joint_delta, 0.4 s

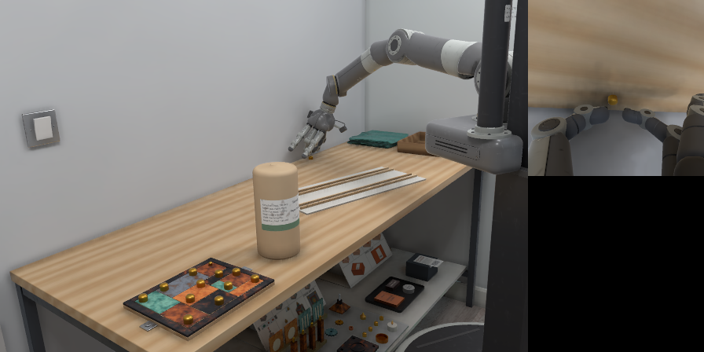R joints -2 74 11 43 -5 59 -147, 856 175 31, 18 34 -92, -65 75 15, 19, tips 0 -22 158, 30 123 159, 0 20 160, -30 125 157. Torso joints 713. Base. Camera -920 977 510, 91 -31 -28, -34 -94 -5

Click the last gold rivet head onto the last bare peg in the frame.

R502513502496501491498499t500499500i500503497m500501500r500500500 B500500500
